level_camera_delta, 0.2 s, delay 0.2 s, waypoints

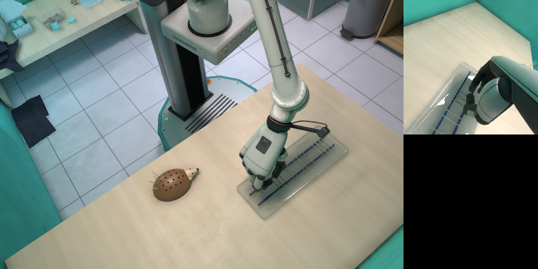R 108 929 432, 17 98 -2, -74 12 -66, 0, tips 24 53 155, 26 81 157, 9 62 106, -14 58 94, -30 56 84. Base. Camera 954, -9 83 55, 99 11 0

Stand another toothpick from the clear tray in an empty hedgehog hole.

R499511500500500500501t500500500i500500500m500500499r500500500l500500499 B500500500
